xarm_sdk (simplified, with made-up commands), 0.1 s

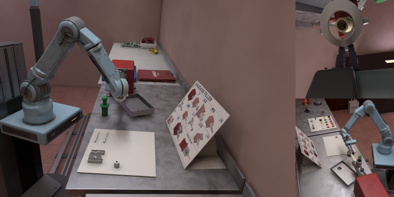R 442 222 1021, -35 87 -34, -93 -37 -1, 9. Base. Camera 951 -896 1487, -27 88 -39, 94 32 7
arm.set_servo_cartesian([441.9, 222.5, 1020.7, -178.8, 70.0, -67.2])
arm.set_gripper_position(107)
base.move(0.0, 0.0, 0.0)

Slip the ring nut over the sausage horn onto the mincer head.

arm.set_servo_cartesian([422.5, 267.2, 1020.5, -179.1, 69.9, -67.4])
arm.set_gripper_position(0)
